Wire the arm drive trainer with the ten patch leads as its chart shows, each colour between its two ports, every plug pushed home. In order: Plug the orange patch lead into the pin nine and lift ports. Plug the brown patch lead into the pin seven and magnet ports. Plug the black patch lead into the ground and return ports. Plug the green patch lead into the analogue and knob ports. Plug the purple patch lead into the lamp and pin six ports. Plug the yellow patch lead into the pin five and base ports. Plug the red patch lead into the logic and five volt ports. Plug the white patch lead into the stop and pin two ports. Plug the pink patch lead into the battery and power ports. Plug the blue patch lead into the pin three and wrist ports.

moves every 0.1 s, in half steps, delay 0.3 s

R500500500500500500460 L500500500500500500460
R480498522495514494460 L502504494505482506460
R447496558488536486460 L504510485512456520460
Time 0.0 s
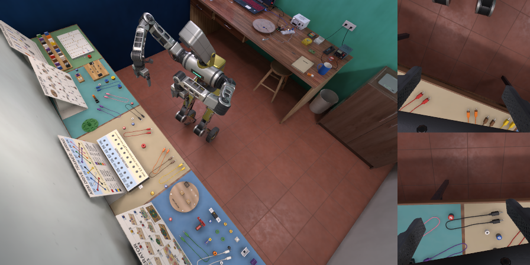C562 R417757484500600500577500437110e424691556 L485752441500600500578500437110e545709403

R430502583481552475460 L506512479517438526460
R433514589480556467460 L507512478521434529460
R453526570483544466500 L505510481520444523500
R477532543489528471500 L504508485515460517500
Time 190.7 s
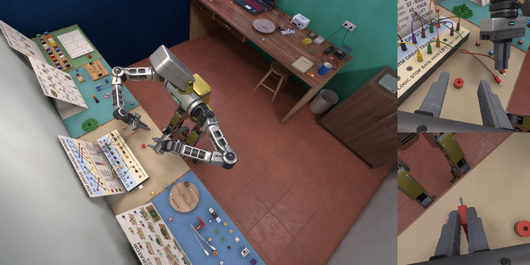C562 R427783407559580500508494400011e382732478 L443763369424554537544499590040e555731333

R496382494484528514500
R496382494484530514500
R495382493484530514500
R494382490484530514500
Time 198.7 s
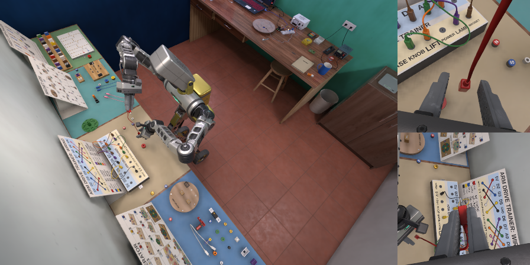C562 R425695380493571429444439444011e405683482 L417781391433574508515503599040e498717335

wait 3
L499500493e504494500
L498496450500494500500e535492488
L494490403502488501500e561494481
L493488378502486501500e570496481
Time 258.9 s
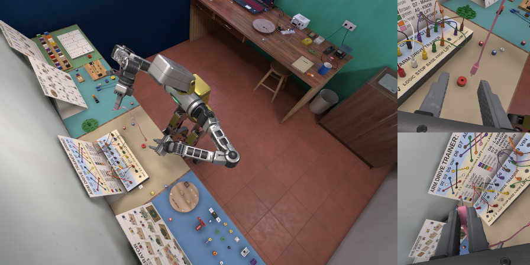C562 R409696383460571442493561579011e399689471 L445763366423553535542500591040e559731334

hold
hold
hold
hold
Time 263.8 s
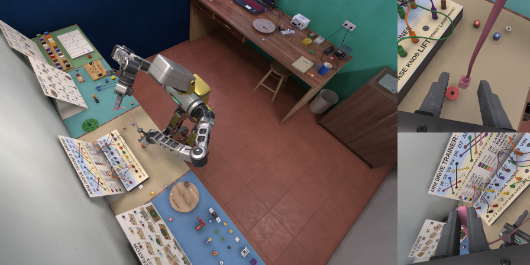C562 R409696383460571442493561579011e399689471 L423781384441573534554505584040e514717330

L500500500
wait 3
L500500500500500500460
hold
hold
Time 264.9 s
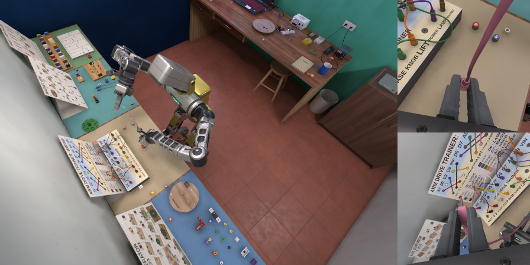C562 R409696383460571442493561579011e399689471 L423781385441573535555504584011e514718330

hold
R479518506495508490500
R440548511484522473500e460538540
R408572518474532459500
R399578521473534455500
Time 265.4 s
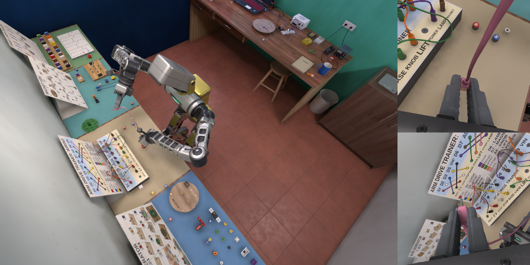C562 R408697383460571442497562578011e398690472 L423781385441573535555504584011e514718330

R401578520475536455500 L484504494498488496500
R402578518475536455500 L455508485498470487500
R401580520477536453500 L432510478497456482500
R399578521480536453500e481562552 L425506477499450483500e416472539
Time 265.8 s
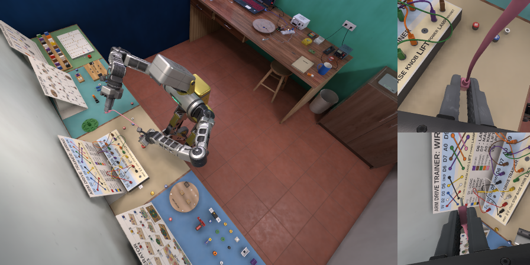C562 R388713387468571438535570562011e387704484 L421781384441573533552504585011e512717331

R404578520480536453500 L425500480496450489500e420474544
R408582518478536452500 L425494483495448493500e421480548
R420592510479536450500 L424488487496448499500e424486551
R443606498482538447500 L423480491498448506500e430488553
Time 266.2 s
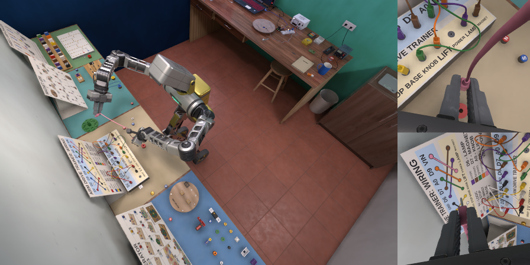C562 R367729391475571434571560537011e382718494 L406782380442581512521501598011e495712338

R472618486483538446500 L428482498498450511500e433494556
R493624478484536449500 L432488505498452517500
R501626477485532456500 L441504507498460517500
R506628478490526462500 L454522508500468516500
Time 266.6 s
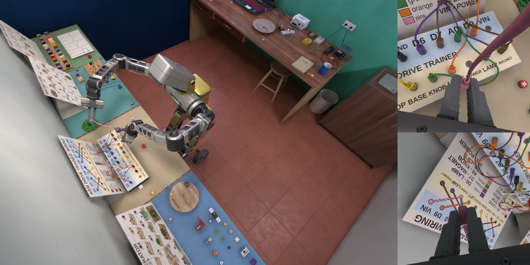C562 R355748391482569430593534510011e381727498 L392780378441580491488503599011e484709346

R505628485494516474500e499548492 L469546505499478510500
R504628493496508486500e501542493 L486570504500490506500
R501600498 L497566500500496503500
R500548500 L500536500
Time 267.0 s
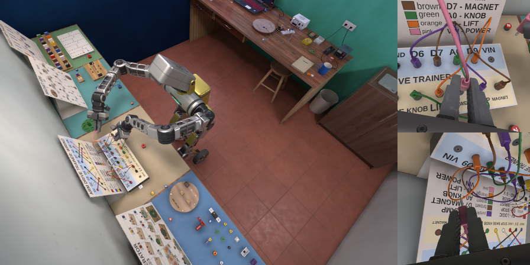C562 R355779387489567427599502486011e380741497 L380784380437573472460501592011e470714358

hold
R502498501
hold
hold
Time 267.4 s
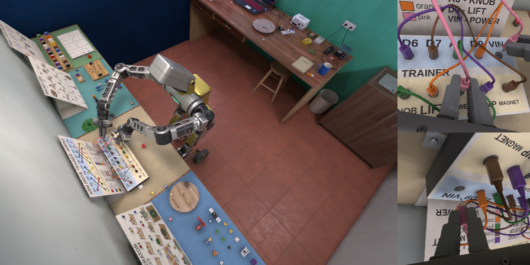C562 R355792386489567426599500485011e380745496 L380792380437572471458500591011e467720359

R500500500
hold
hold
hold
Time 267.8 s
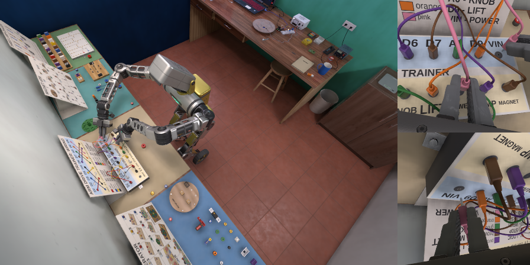C562 R355792386489567427599500485011e380745496 L380792380437572471459500591011e467720359

hold
R500508500 L501508498500502500500
R500516500498502499500 L501514498
R500518500 L501518498
R500514500 L500514500
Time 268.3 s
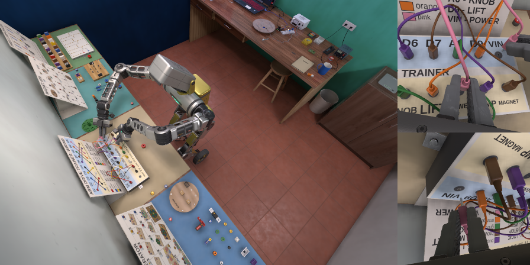C562 R355792386489567427599500485011e380745496 L380792380437572471459500591011e467720359

R498512499 L499512502
R500510497 L497508500
R500508500 L500508500
R500510503 L503508500
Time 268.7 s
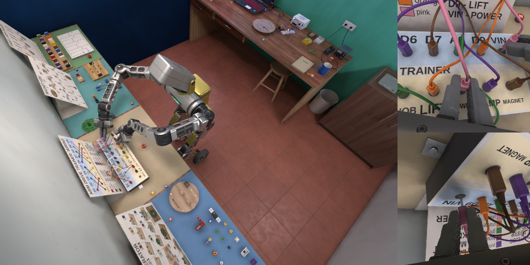C562 R355796386489567426599499484011e380747496 L380796380437572472459500591011e467722359

R500514503 L503512500
R500514500 L501514498e496502505
R501512498
hold
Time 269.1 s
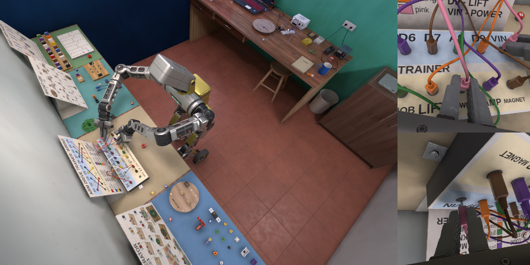C562 R355797387488566426599500484011e380748496 L380797380436572472460500591011e467723359

hold
L500512497498500499500
R500506500503500500500 L498520496499500502500
L497524497497500503500
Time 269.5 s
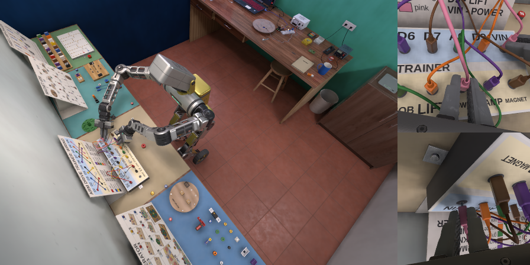C562 R355797386488566426599500484011e380748496 L380798380436572472460500591011e466723359

R501508498 L496526499499498504500
R501514498 L495528496500498500500
R503520497498498499500 L497530495504500493500
R500524497496498499500 L495530496505502488500
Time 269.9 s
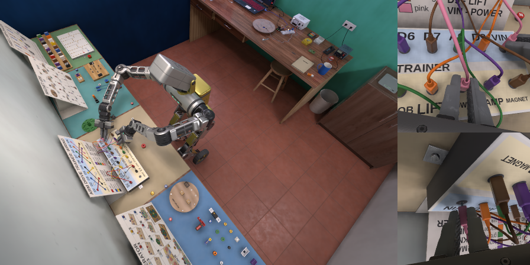C562 R355797386488566426599501484011e380748495 L380798380434569470459500591011e466724359

R497528497494500498500 L494526500505500488500
R500528494501500498500 L499510502502500494500
R502530494510500498500 L502500501500500500500
R500524494513500498500 L503498500
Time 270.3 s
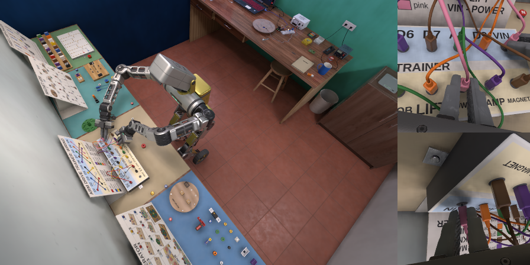C562 R355798387488563423599500484011e381749497 L380799380437572471459501591011e465725360

R497520497511500496500
R500510500507500498500
R502502501503500500500
R502500501500500500500
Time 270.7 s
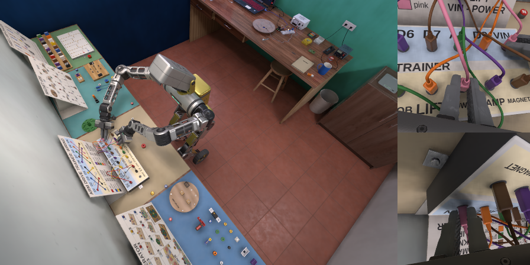C562 R355799386488566426599500484011e380749495 L380799380436571471459501591011e466724359

L501498498500500500500
hold
hold
R502500501500500500517 L503498500500500500513
hold
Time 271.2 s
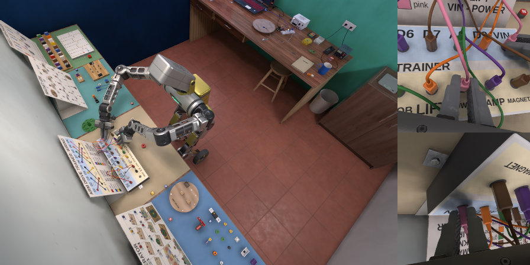C562 R355799386488566426599500484011e380749495 L380799380436572472460500591011e466724359

hold
R500498500
hold
hold
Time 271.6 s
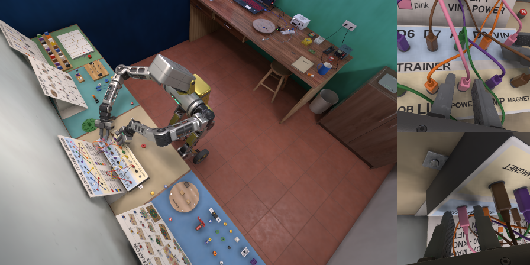C562 R355799387488566426599500484028e380749496 L380799380436572472460500591024e466724359

R500498503 L502500501
R508478536 L526478512e510470498
R520452578 L559450527
R539444605 L580432533
R556460607501502498500 L583432529500504500500
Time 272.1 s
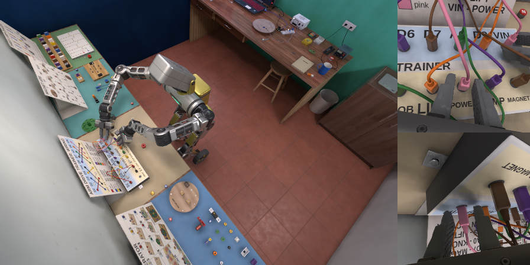C562 R356799387488566426599500484028e381748499 L381799380436572472460500591024e467722359

R532488607500514494500 L577428511500512500500
R492514607497530492500 L570418492500518500500e582434460
R452534604495542490500 L565412477500524500500e602436456
R428544599495548490500 L563412470499526502500e615446456
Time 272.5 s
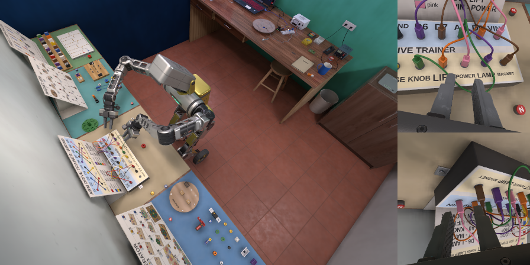C562 R364789408487566426598500482028e389743521 L397785386435571473462500592024e477709353

R419544599495550490500 L565418464500526503500e626462455
R422542605497548492500 L572428459502528501500e639476459
R429536613498544496500 L580444453500528503500
R433530617498540499500 L589462450499528504500
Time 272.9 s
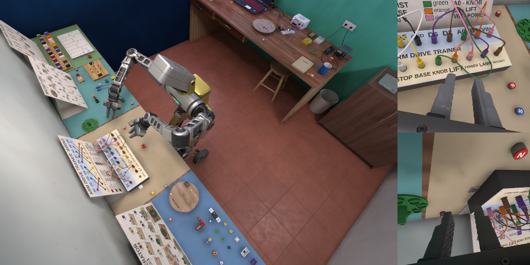C562 R353796430469565431588492453028e397741534 L411767381431570484478500598024e500698344

R441524621500538500500 L593482448499528504500
R445518624502536501500 L593498448499528504500
R451508627502532501500 L564504466500518503500
R455500628504528501500e539484531 L527502487500508500500
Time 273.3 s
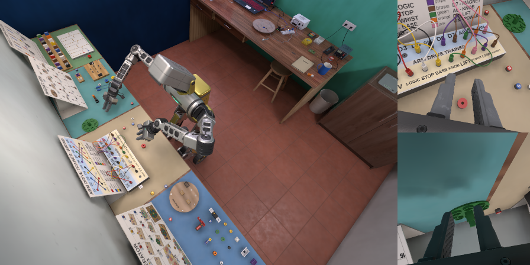C562 R338803454451565442569488428028e404738541 L428756371427568498498500600024e532702336

R458490631507524501500e540484527
R464482630510520501500e536484523
R469468624517514496500
R471458615520508489500
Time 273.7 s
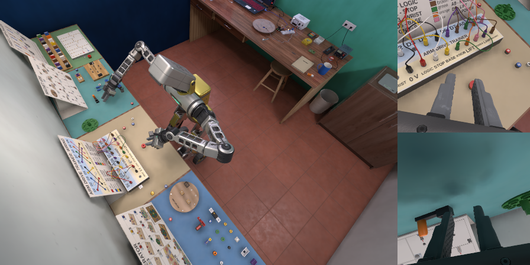C562 R329805478440566455553490416028e410735546 L439756366426567506509500600024e545710334

R483468578516502487500
R494484532508500494500
hold
hold
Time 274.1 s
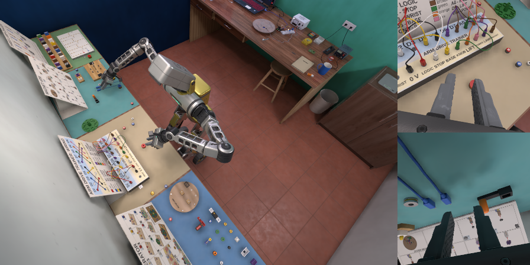C562 R321797507438573470542499409028e417731550 L439756365426567506509500600024e545710334

R500502500
hold
R496506499500500500496
R487520494500498500500
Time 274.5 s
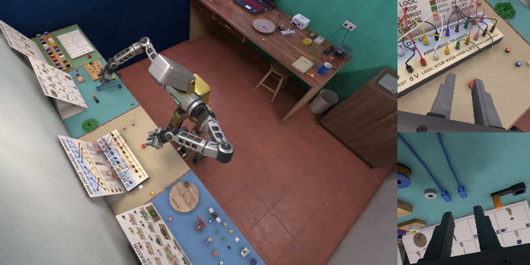C562 R321796509440575472543500410028e417731550 L439756365426568506509500600024e545710334

R479534490500494500500
R476540488500494500500
R476538488500494500500
R478534489
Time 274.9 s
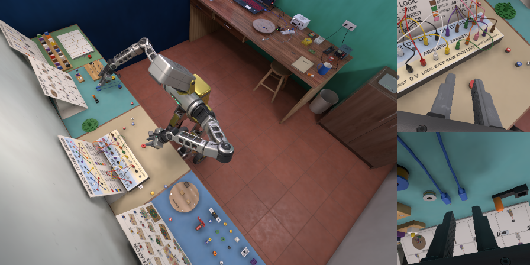C562 R319799508440575471544500410024e416732549 L439756365426567506509500600024e545710334

R481528491
R482526493
R485524493
R491514495
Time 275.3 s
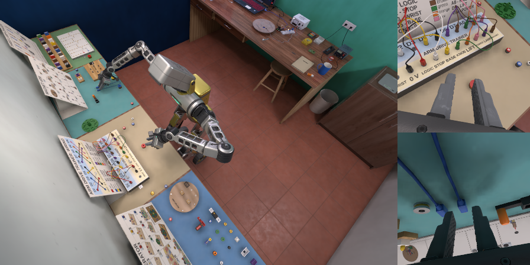C562 R314808505441575469547500412024e408736544 L439756365426568506509500600024e545710334

hold
hold
hold
R500500500500500500476 L500500500500500500516
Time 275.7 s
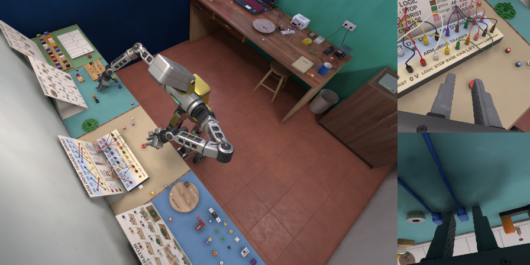C562 R312811504441575469547500412024e406737542 L439756365426567506509500600024e545710334

hold
hold
hold
hold
hold
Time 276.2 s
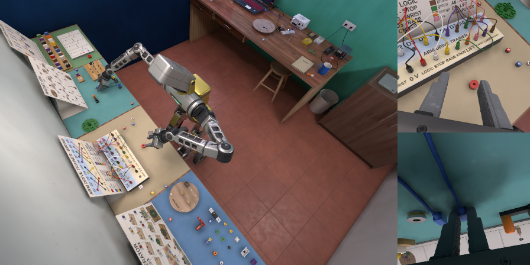C562 R312811504441575469547500412011e406737542 L439756365426567506509500600040e545710334

R500494500
R500470500
R500446500
R500436500498502499500
R500434500497502497500
R501430498498502496500
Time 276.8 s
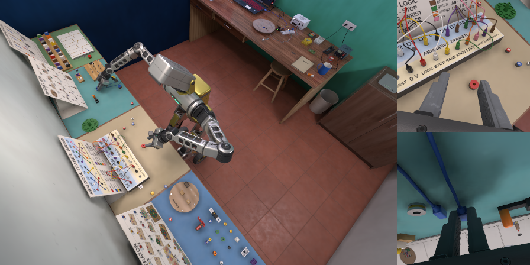C562 R312805504441575469547500412011e407736544 L439756365426567506509500600040e545710334

R502418501498504496500
R501398498497504495500
R500382500495504493500
R500374500495504493500e493508496
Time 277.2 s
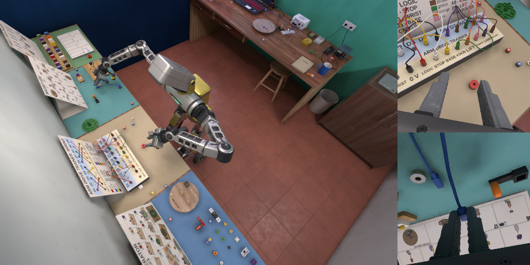C562 R312790504442575469545498411011e411734546 L439756365426567506509500600040e545710334

R501374498497504492500
R503376497497504492500 L498500499
R508378494495506490500
R516384485495506490500
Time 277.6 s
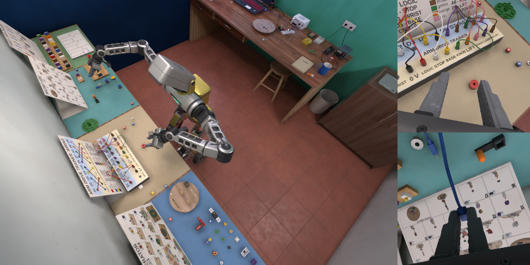C562 R313767504445577468542493410011e411734546 L439757365427568506509500600040e545710334

R525392474495506490500
R536404465495508490500
R542414457495508490500
R549420450495506490500
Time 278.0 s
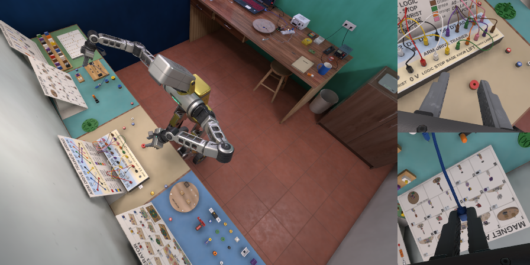C562 R316739501449580467538486408011e401735538 L439757365426567506509500600040e545710334

R557426443496506489500e470476458
R566434436496506489500
R574444427495506490500
R581456419495506490500e490468478
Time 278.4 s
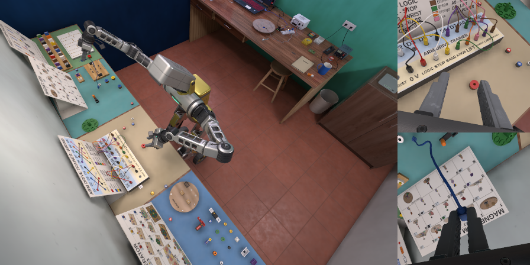C562 R326721491453582467531480407011e394732529 L439757365426568506509500600040e545710334

R585462415496506489500e500456487
R587466414496504489500e503450487
R589470413495504490500e503450484
R589472410495506490500e501448474
